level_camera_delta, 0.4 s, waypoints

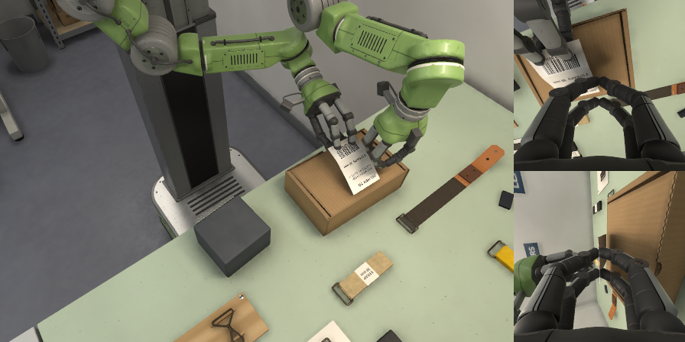R 177 646 536, 41 34 -85, -19 94 29, 0, tips 18 -6 145, 18 6 146, -18 6 146, -18 -6 146. L 254 644 499, -6 99 8, 95 3 31, 0, tips 18 6 146, 18 -7 146, -18 -6 146, -18 7 146. Base. Camera 785, -1 81 58, 100 1 0

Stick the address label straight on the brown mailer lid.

R498520502500500500500t500503499i500496498m500495498r500505498 L461531490506510502500t500498499i500504498m500503498r500496499 B500500500
